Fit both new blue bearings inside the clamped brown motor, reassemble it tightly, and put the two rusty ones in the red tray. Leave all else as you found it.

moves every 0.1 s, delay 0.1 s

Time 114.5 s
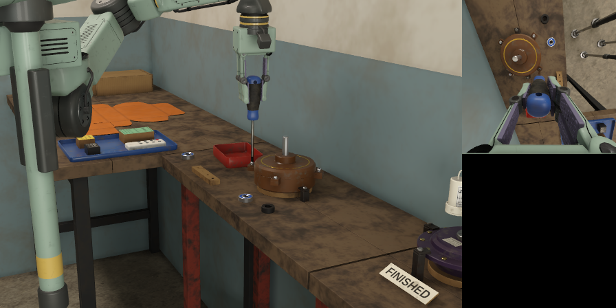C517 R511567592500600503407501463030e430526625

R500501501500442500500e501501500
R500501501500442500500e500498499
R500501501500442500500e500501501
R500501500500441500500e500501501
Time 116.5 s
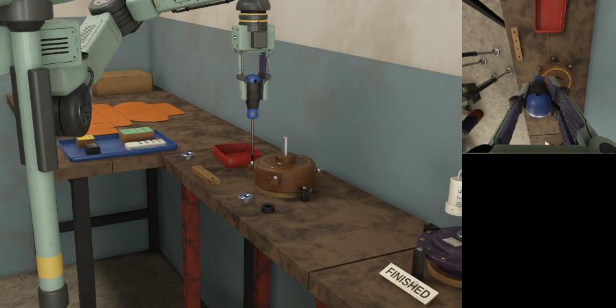C517 R511566593500600497596501528030e428526625

R501500500500555500500
R501500500500558500500e509509502
R501500500500558500500e505503500
R500500500501557500500e503498498
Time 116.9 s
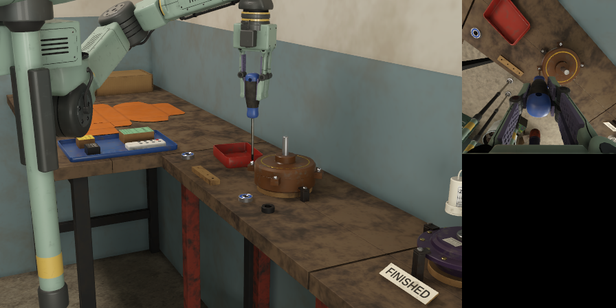C517 R511566593498600498586501449030e433533628

R501500500500558500500e502497498
R500499499500559500500e502498499
R500499499500558500500e502501500
R500500499500558500500e501501500
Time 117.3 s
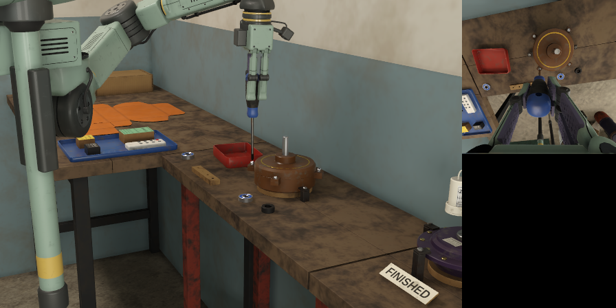C517 R511566592497600501517501401030e435533627

R500500499500557500500e499498499
R500500499500557500500e499501501
R500500500500557500500e497498500
R500500500500558500500e499503502
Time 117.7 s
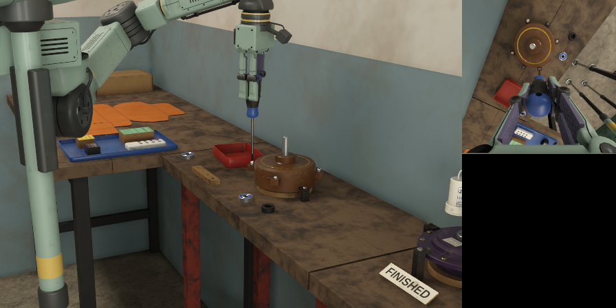C517 R511566592499600503436501423030e435533627

R499500499500557500500e498501501
R499500499500558500500e497501501
R499499500500558500500e497499500
R500499500500559500500e496500501
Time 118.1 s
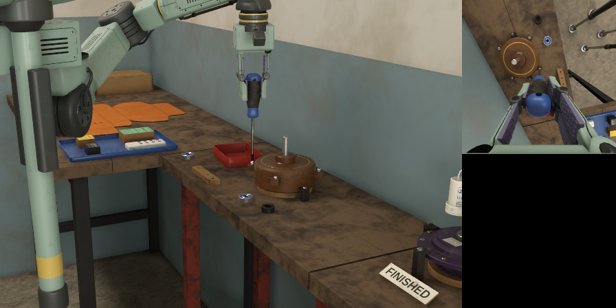C517 R511566592501600503400501499030e433533628

R499500500500558500500e498503502
R499500500500557501500e497501501
R499500501500557501500e498502501
R500500501500555500500e497499500
